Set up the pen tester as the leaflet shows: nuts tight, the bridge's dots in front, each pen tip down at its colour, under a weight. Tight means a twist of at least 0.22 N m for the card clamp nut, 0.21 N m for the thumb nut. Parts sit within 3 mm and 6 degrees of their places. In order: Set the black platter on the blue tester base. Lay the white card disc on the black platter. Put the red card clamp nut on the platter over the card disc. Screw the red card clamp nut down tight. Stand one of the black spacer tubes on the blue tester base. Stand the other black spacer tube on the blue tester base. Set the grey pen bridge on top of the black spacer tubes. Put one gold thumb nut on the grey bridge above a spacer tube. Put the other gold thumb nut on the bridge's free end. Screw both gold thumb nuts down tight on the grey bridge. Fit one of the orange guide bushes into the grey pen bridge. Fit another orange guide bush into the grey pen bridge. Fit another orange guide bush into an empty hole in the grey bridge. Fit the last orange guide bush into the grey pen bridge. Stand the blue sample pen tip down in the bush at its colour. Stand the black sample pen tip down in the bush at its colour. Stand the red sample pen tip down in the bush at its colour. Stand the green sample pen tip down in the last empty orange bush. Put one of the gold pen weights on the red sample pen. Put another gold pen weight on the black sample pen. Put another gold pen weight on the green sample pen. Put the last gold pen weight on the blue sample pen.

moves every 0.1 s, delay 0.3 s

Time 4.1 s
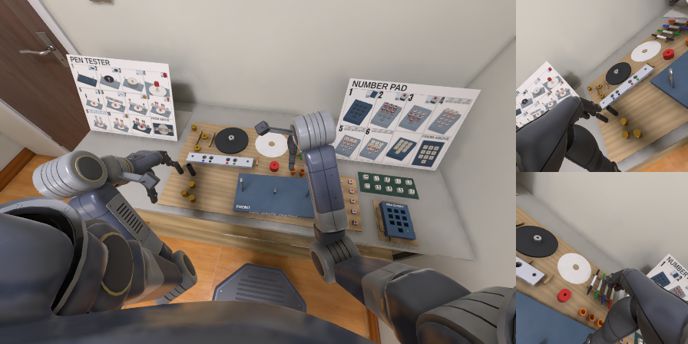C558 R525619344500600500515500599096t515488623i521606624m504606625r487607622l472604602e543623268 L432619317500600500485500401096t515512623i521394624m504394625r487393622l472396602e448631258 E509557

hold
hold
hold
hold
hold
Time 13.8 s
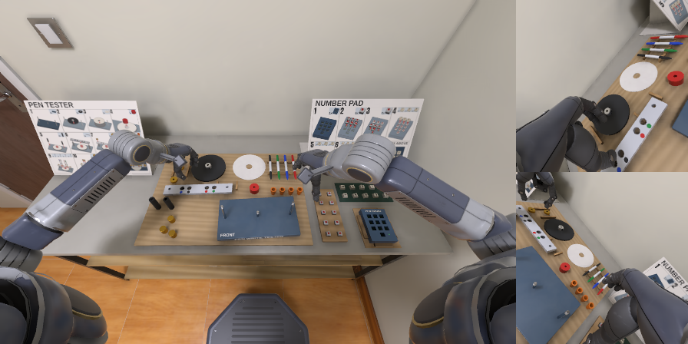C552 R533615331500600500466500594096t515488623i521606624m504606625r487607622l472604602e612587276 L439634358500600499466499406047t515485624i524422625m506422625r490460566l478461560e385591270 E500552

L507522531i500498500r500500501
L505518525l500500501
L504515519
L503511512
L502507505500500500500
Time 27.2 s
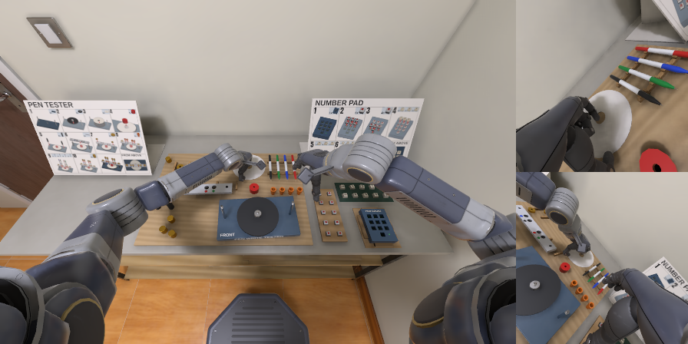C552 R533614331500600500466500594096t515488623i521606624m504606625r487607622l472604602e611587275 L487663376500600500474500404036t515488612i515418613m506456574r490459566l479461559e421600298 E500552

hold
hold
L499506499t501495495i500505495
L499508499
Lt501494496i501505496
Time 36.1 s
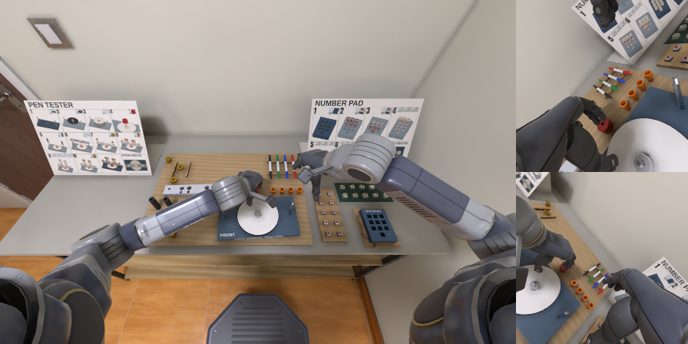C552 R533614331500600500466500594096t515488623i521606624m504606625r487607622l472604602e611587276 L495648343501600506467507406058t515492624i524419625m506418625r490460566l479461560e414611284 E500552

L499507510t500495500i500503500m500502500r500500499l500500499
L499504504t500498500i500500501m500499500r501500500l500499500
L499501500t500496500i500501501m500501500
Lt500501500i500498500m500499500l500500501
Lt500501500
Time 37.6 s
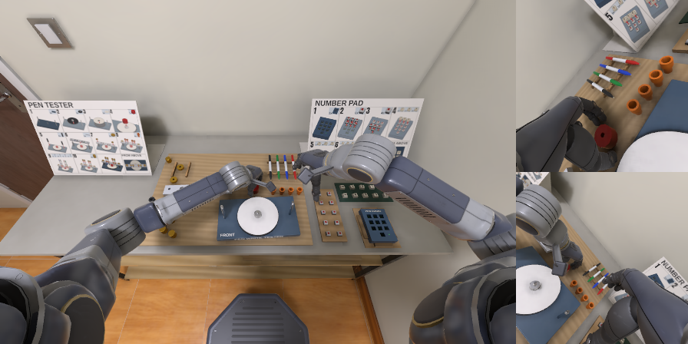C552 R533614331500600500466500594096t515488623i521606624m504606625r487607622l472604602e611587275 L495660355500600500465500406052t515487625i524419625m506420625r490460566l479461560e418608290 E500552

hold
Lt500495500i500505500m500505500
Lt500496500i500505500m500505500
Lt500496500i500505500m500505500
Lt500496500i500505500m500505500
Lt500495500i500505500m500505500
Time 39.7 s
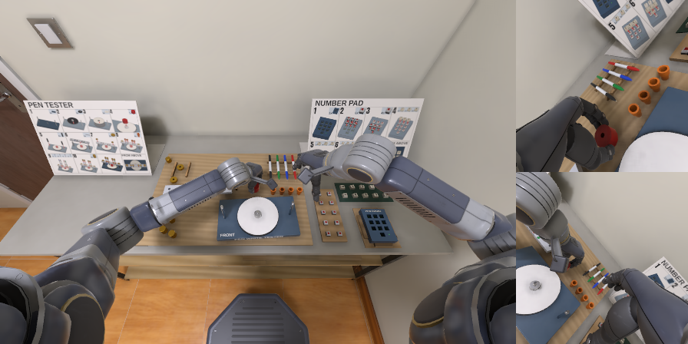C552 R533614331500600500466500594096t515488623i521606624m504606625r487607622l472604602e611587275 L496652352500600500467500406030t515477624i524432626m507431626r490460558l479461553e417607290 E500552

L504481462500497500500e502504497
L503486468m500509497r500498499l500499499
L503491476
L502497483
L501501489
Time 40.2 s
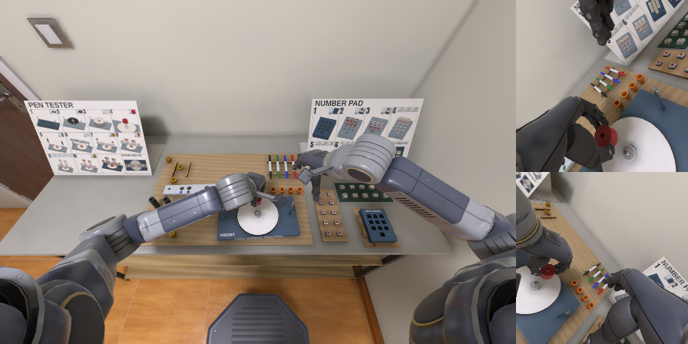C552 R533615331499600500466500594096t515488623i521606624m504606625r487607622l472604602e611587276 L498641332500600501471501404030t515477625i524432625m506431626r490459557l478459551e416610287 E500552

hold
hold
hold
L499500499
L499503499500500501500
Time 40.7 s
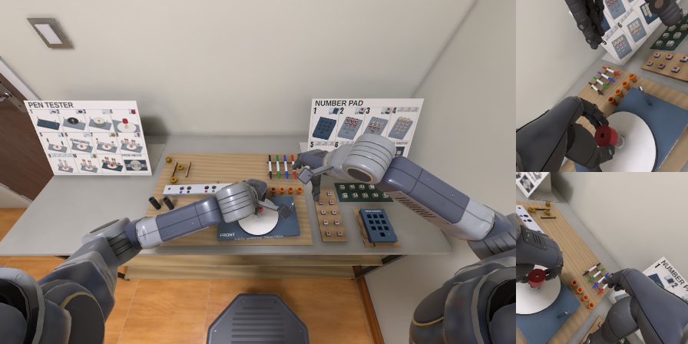C552 R533614331500600500466500594096t515488623i521606624m504606625r487607622l472604602e611587276 L499639325500600501471501404030t515477625i524432625m506431626r490457556l478458551e417611285 E500552

L500505499
L500505500500500501500
L500505500500500501500
L500505499500500501500
L500505499
L500505499
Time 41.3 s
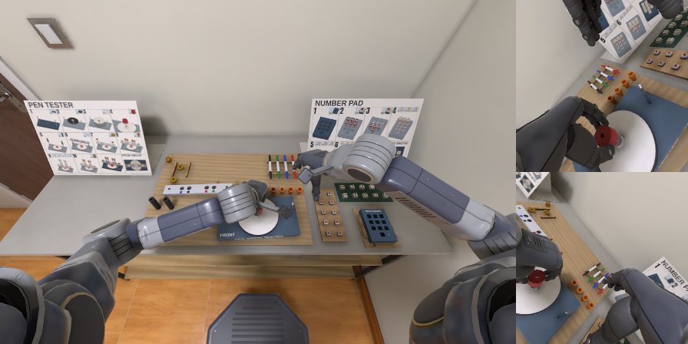C552 R533614331500600500466500594096t515488623i521606624m504606625r487607622l472604602e611587276 L499641325499600500471500404030t515477625i524432625m506431626r490457556l478458551e417612285 E500552

L500505499
L499504499
L499504499
L499505499
L500505499
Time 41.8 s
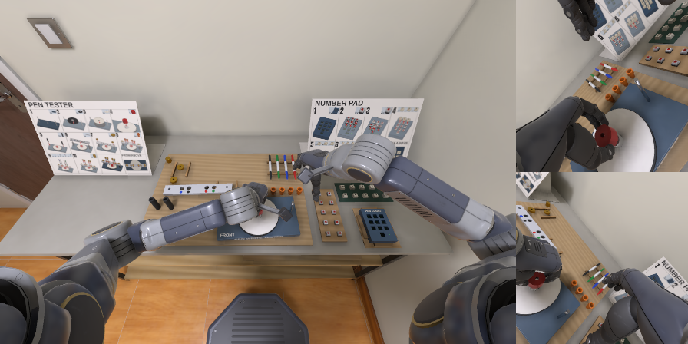C552 R533614331500600500466500594096t515488623i521606624m504606625r487607622l472604602e611587276 L499644326498600500471499404030t515477625i524432625m506431626r490457556l478458551e418612284 E500552

L500504499e499498502
L500504499
L499504499
L499505499
L499505499
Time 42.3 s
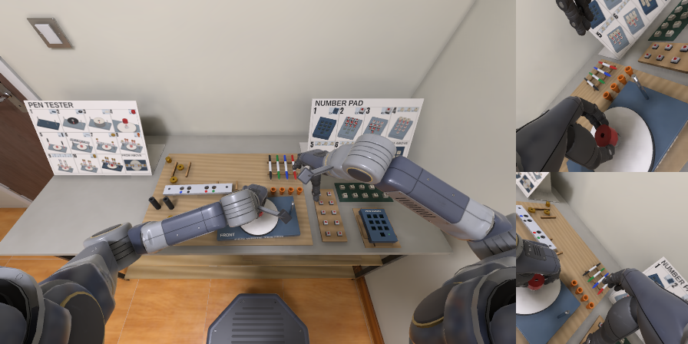C552 R533614331500600500466500594096t515488623i521606624m504606625r487607622l472604602e611587276 L499647325498600500471499404030t515477625i524432625m506431626r490457556l478458551e417613284 E500552

L500504499
L500504499
L500505499
L499504499
L499502499
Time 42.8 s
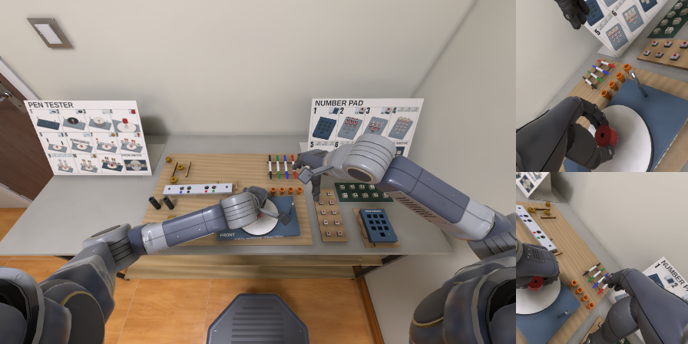C552 R533614331500600500466500594096t515488623i521606624m504606625r487607622l472604602e611587276 L499650326498600500471499404030t515477625i524432625m506431626r490457556l478458551e417613283 E500552

hold
hold
L500500499
hold
hold
hold
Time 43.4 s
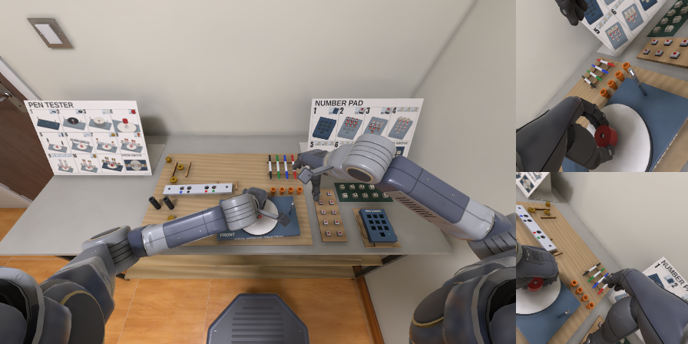C552 R533614331500600500466500594096t515488623i521606624m504606625r487607622l472604602e611587276 L499651326498600500472500404030t515477625i524433625m506431625r490457556l478458551e416614282 E500552

L500499499
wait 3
Lt501483496i499507498m500508497
L500500499t500493499i500503499m500504499
Lt500501500i500499500m500499500
Lt500502500i500498500m500498500
Lt500503500i500497500m500497500
Lt500503500i500496500m500496500
Lt500505500i500492500m500494500r500502502l500501501
Li500494500r500502506l501502505
Lt500502500r500500505l500501504
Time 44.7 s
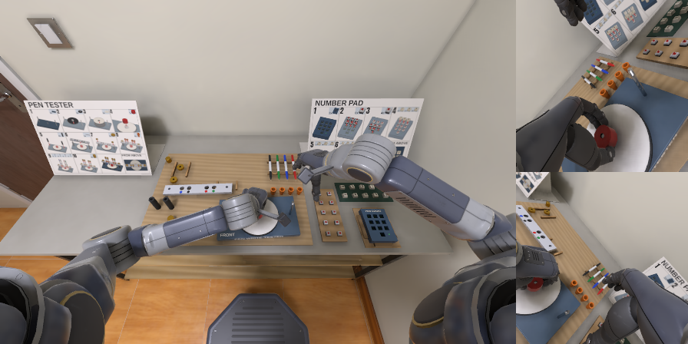C552 R533614331500600500466500594096t515488623i521606624m504606625r487607622l472604602e611587276 L499651325498600500471499404036t515480625i524430625m506428626r490457556l478458551e417614282 E500552

Lr500500503l500501503
Lr500500502l500500502
hold
Lr500500502l500500502
L498500495500500499500r500500502
L496501490500500498500l500500502
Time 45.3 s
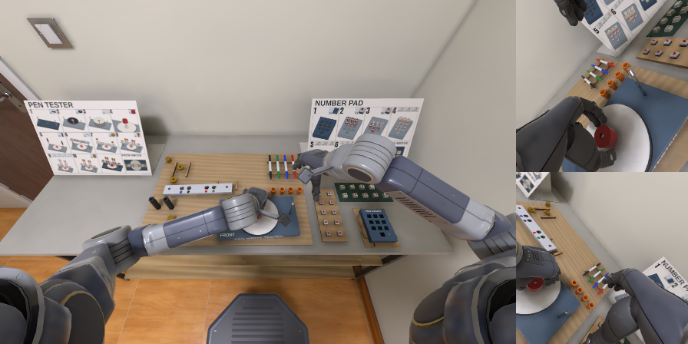C552 R533614331500600500466500594096t515488623i521606624m504606625r487607622l472604602e611587276 L499651325498600500471499404046t515484625i524423625m506423626r490459562l478460556e417614282 E500552

L502501488r500500502
L512500489l501500501
L517500486r500501501l501501501
L514500482m501505499
L505500480m501507499
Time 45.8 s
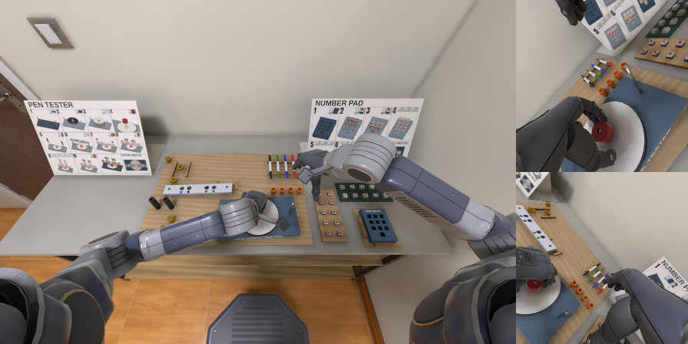C552 R533614331500600500466500594096t515488623i521606624m504606625r487607622l472604602e611587276 L499652323500600500472500404048t515484625i524422625m506420626r490459565l478460559e416615279 E500552

L494500481m500506499e494502493
L485500487m499504499e486499492
L480500493e482496491
L476501500m498504499e480494491
L472502507m496504499e479492492
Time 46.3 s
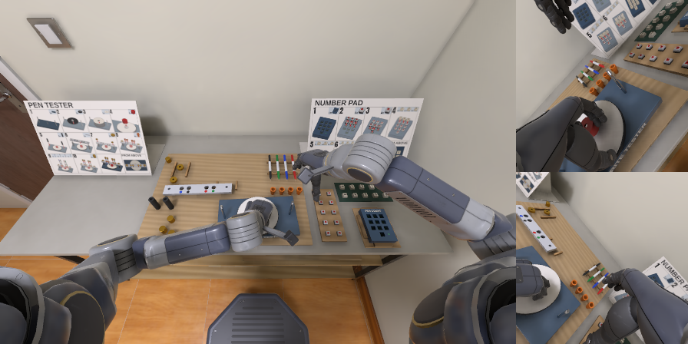C552 R533614331499600500466500594096t515488623i521606624m504606625r487607622l472604602e611587276 L503651314500600500471500404046t515484625i524423625m508423625r490460566l479461559e419617279 E500552

R497500500500500499500 L471504513499497501500e480492494
L476504515m498492503
L484504520i499493501m498492503
L494503522i500488502m500496502
L506503519i501485502
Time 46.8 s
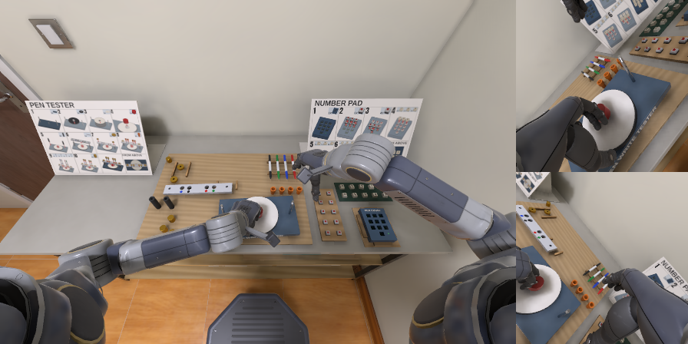C552 R533614332500600500466500594096t515488623i521606624m504606625r487607622l472604602e611587277 L493651315501600501470501405040t515484625i524431624m506428623r490460566l479461559e409614275 E500552

L516501513i502486501m501500500
L521500505i502492500
L523499497
L521499493i501501500
L520499492i500505500e518502510
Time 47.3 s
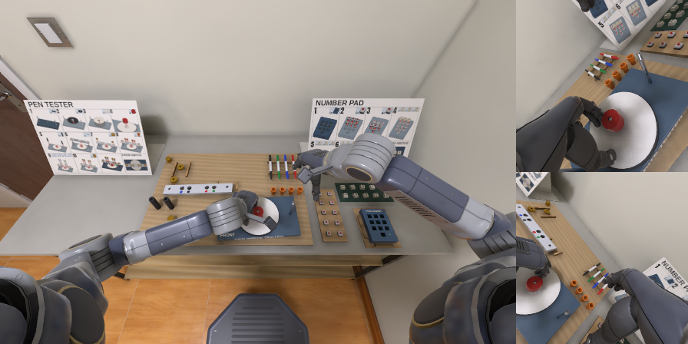C552 R533614331500600500466500594096t515488623i521606624m504606625r487607622l472604602e611587276 L493652323500600500472500404049t515484625i523418626m506423626r490460566l479461559e409613276 E500552

L518500487i500506500e515502508
L514500483i499505500m501506499e511504502
L505500480m501507498e504504496
L495500480m501507498e495502492
L486500486m500505499
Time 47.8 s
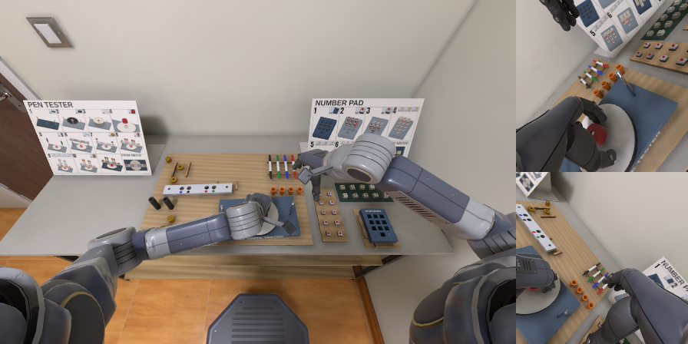C552 R533614331500600500466500594096t515488623i521606624m504606625r487607622l472604602e611586276 L503652319500600500472500404050t515484625i524421626m506418626r490460566l479461559e418615281 E500552

L480500493
L476501500
L472502507
L473504513m497497501
L478504515m498492503
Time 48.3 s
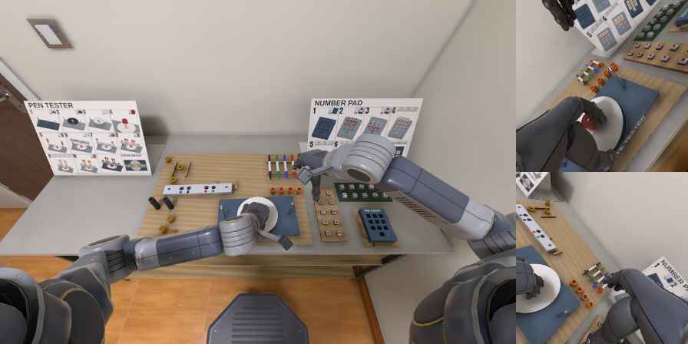C552 R533615331500600500466500594096t515488623i521606624m504606625r487607622l472604602e611587276 L500651312501600500470501405045t515484625i523423626m510425624r490460566l479461559e414616278 E500552

L484504520i500493500m498492502
L493503522i501488501m499496501
L505503519i502484501m500498500e507498512
L516501513i502485501m501500500e515501516
L522500505i502490501m501500500e519503514
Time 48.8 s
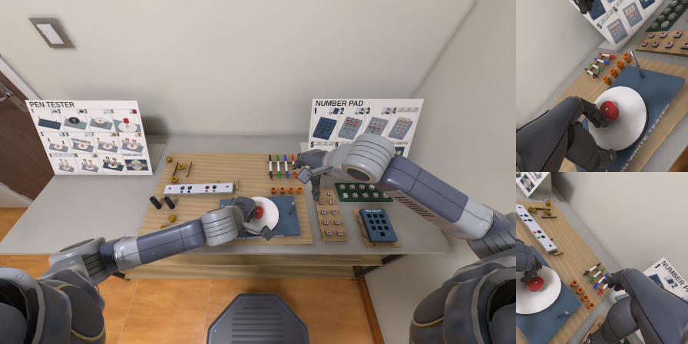C552 R534615332500600500466500594096t515488623i521606624m504606625r487607622l472604602e612587277 L490652319500600500471500404040t515484625i522434624m505423625r490460566l479461559e406612275 E500552

L524499497i502495500e520504512
L521499493i501500500
L520499492i500505500
L518500488i499507500
L514500483m501506499
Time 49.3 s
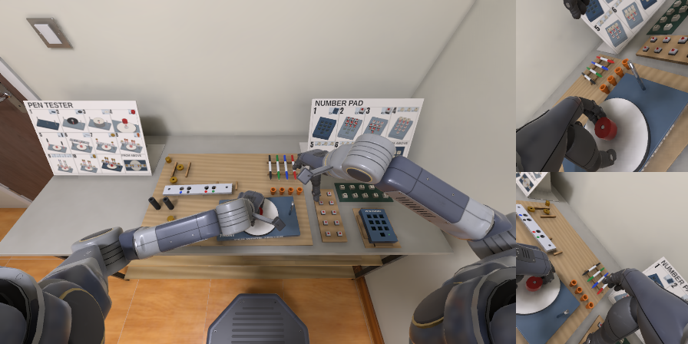C552 R533614331500600500466500594096t515488623i521606624m504606625r487607622l472604602e611587276 L497652323500600499472499404051t515484625i525415626m506422626r490460566l479461559e412612280 E500552

L505499480m500507499
L494500481m500506499
L485500486m500504499e486499492
L480500494m499503499e481495493
L476500501e479493492
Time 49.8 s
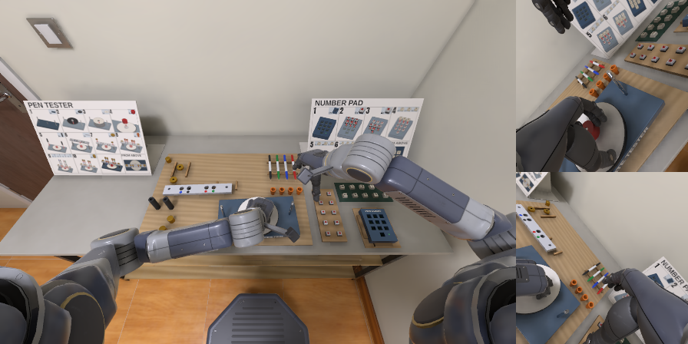C552 R533614331500600500466500594096t515488623i521606624m504606625r487607622l472604602e611587276 L504652316500600500471500404047t515484625i524422625m507422625r490460566l479461559e419615281 E500552

L472501507m497502500e478491492
L471503513m497497501
L476505516m498491503
L484505520m497491503
L494504523i500489501m499495501
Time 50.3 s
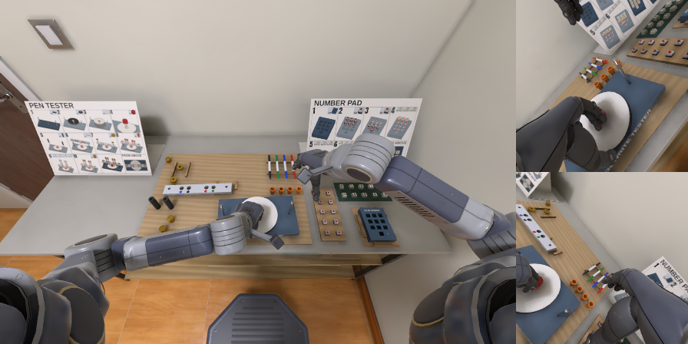C552 R533614332500600500466500594096t515488623i521606624m504606625r487607622l472604602e611587277 L494651314501600501470501405040t515484625i524425625m507432622r490460566l479461559e409613278 E500552

L506503519i501486502m501498500
L517501513i502485502m501500500
L521499505m501501500
L523499497i502496500
L515499495
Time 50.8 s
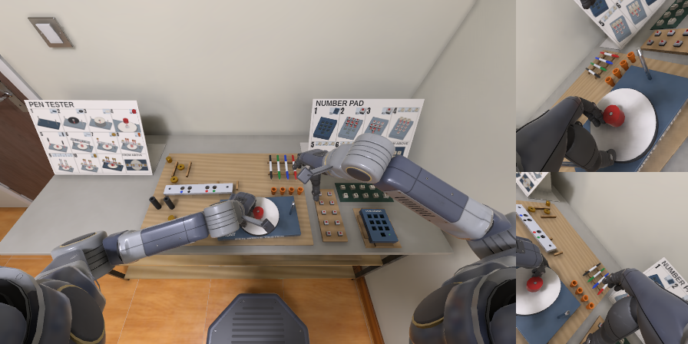C552 R534615331500600500466500594096t515488623i521606624m504606625r487607622l472604602e612587276 L491652322500600500472500404047t515484625i522423625m506422625r490460566l479461559e407610277 E500552

L506499497i500504500
Li499506499
Lm501504499
Li500504500
L503500498i500504500m501505499e501498504
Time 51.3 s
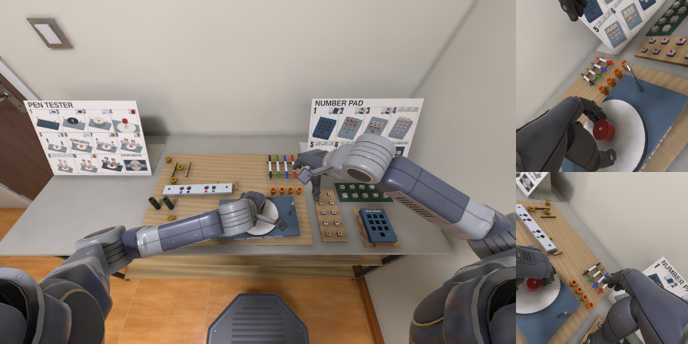C552 R533614331500600500466500594096t515488623i521606624m504606625r487607622l472604602e611587276 L498652323500600500472500404050t515484625i524418626m506420626r490460566l479461559e414612281 E500552

L506499498i500505500
L510499495m500506499
L514500492
L513500486i500499500
L509499480m500507499
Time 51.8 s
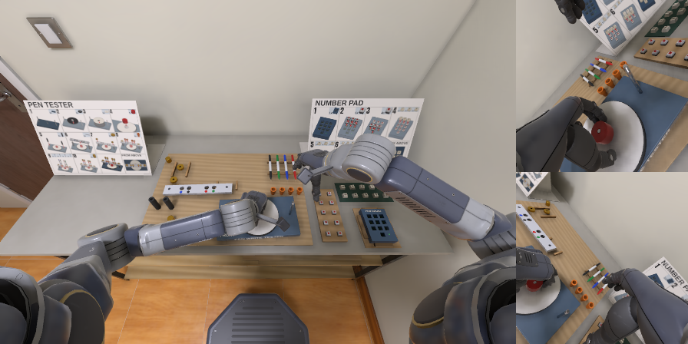C552 R533614331500600500466500594096t515488623i521606624m504606625r487607622l472604602e611587276 L500652323500600500472500404047t515484625i524423625m507420626r490460566l479461559e415612283 E500552

L500499478
L490500481m500507499e490500492
L481500490m500503499e481496492
L474500499m499502499e476493491
L469501507e474491490
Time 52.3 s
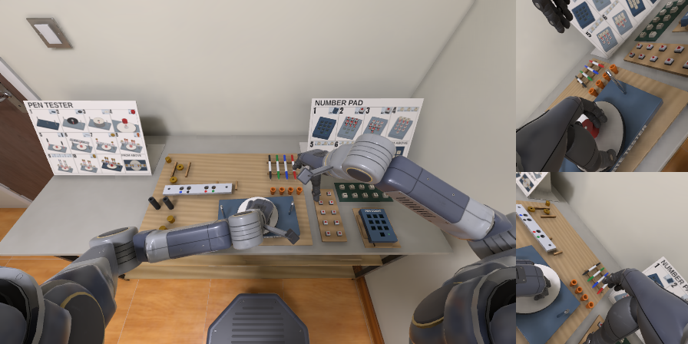C552 R533614331500600500466500594096t515488623i521606624m504606625r487607622l472604602e611587276 L503652314500600500471500404045t515484625i524423625m507425625r490460566l479461559e418615282 E500552

L467503513m497496501e474489491
L476505518m498490503
L485505524i499493501m498492503
L495503526i500487501m500496501
L504502525i501484502
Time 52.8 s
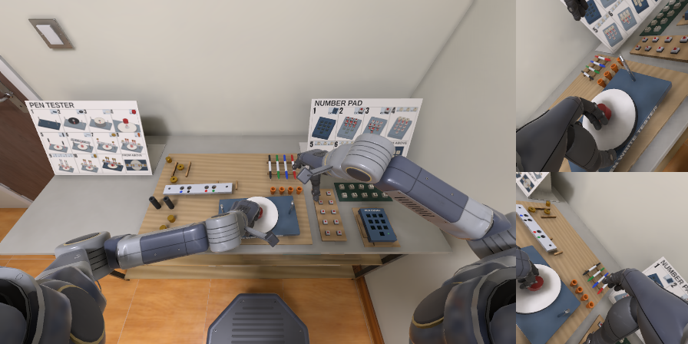C552 R533614332500600500466500594096t515488623i521606624m504606625r487607622l472604602e611587277 L493651315501600501470501405039t515484625i524429625m507430623r490460566l479461559e407611279 E500552

L514500517i501490501
L521499508i501500500
L523499500i500504500e521502515
L520499494e518502512
L512499491i500502500
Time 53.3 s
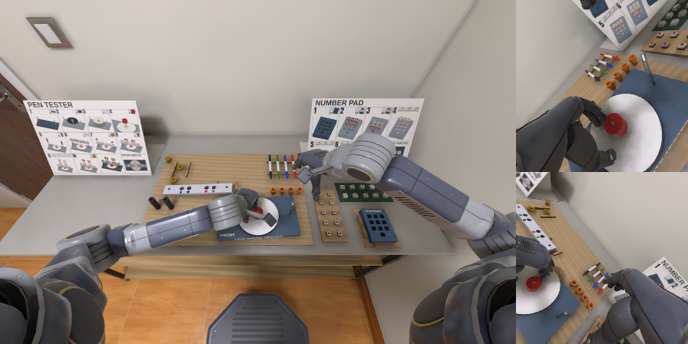C552 R533614331500600500466500594096t515488623i521606624m504606625r487607622l472604602e611587276 L493652326500600499471499404048t515484625i523418626m506422625r490460566l479461559e408609280 E500552

L503500490
L503499491
L509499490m500501500
L512500486m500503500
L509500481m500504500
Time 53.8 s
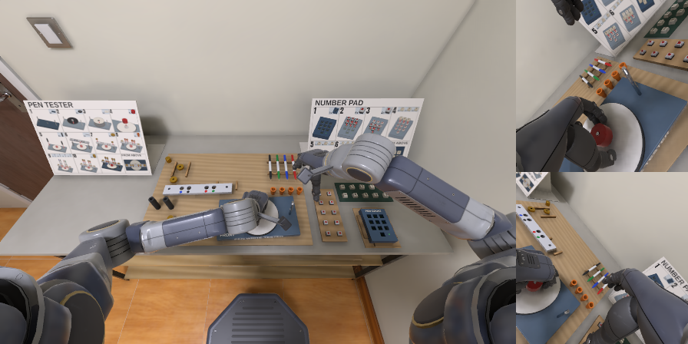C552 R533614331500600500466500594096t515488623i521606624m504606625r487607622l472604602e611587276 L500652323500600500472500404047t515484625i524423626m506422625r490460566l479461559e415611285 E500552

L500500479m500505499
L490500481m500505499
L480500489m500504499e482496491
L474500498e476491492
L469501507e474489491
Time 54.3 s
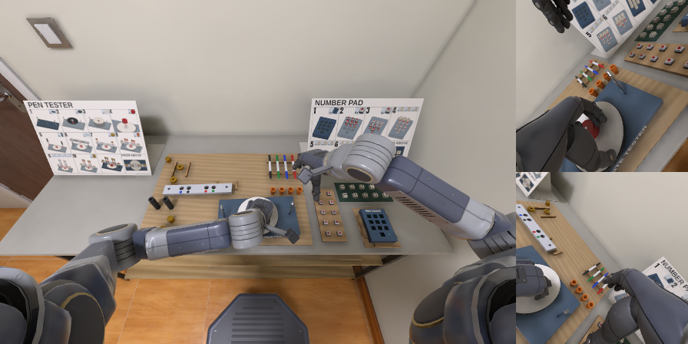C552 R533614331500600500466500594096t515488623i521606624m504606625r487607622l472604602e611587276 L503652314500600500471500404046t515484625i524423626m507422625r490460566l479461559e418613284 E500552

L466503514e474489491
L475503519m498492503e483491496
L486503524i500493501m498493502e493493502
L497502525i500488501m499496500e501495507
L505502524i501485501m500498500e507497510
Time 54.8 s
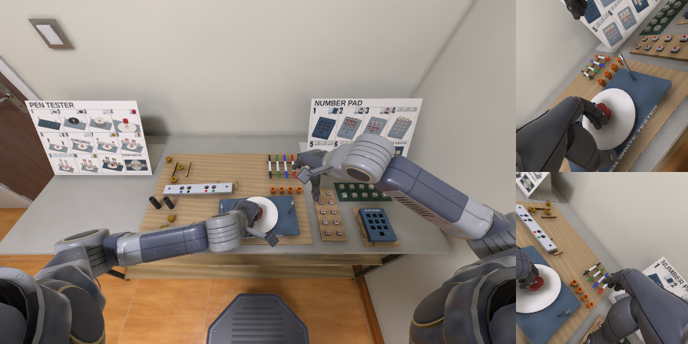C552 R533614332500600500466500594096t515488623i521606624m504606625r487607622l472604602e611587277 L492652316500600500470501404040t515484625i524431625m507427624r490460566l479461559e406609280 E500552

L514500517i501489500e514500514
L521499508i501499500m501500500e520503515
L522499500i500504500e522505513
L520499495e519505510
L513499491e512504504
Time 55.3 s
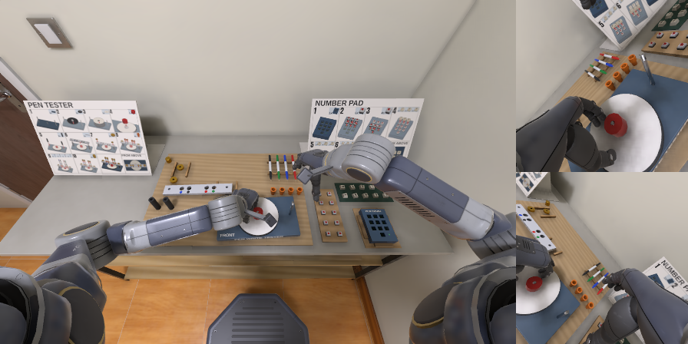C552 R533615331500600500466500594096t515488623i521606624m504606625r487607622l472604602e611587276 L493652326500600499471499404049t515484625i524418625m506422625r490460566l479461559e407607282 E500552

L503499490e503502499
L503500490
L509500490
L511500486m500503500
L508499481m500504500
